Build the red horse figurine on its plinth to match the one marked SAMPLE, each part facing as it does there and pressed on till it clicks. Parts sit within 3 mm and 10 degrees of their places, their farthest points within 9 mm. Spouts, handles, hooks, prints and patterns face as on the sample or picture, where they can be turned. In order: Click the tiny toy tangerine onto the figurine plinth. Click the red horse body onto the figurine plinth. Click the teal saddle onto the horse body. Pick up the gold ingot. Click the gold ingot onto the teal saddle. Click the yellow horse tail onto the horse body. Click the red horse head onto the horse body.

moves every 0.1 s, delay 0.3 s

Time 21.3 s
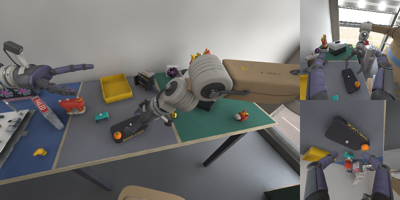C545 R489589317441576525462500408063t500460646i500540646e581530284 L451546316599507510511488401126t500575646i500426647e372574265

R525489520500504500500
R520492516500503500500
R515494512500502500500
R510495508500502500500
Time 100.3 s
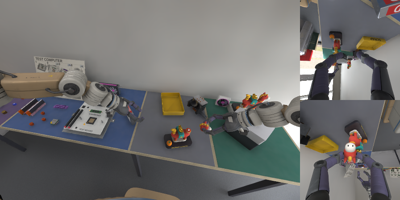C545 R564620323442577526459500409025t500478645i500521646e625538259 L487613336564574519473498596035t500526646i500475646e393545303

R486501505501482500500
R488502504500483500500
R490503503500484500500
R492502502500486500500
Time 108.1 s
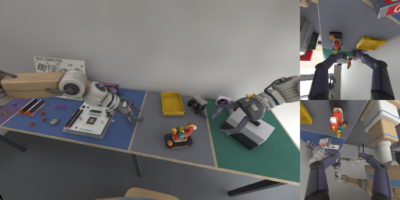C545 R567597312425566491512501401050t500466646i500533646e622526260 L487613336564574519473498596035t500526646i500475646e393545303

hold
hold
hold
hold
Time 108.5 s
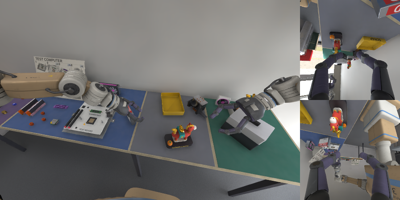C545 R567597312425566491512501401050t500466646i500533646e622526260 L487613336564574519473498596035t500526646i500475646e393545303

hold
hold
hold
hold
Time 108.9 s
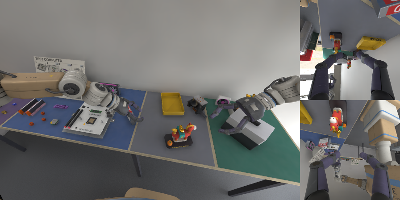C545 R567598312425566491512501401050t500466646i500533646e622526260 L487613336564574519473498596035t500526646i500475646e393545303

done
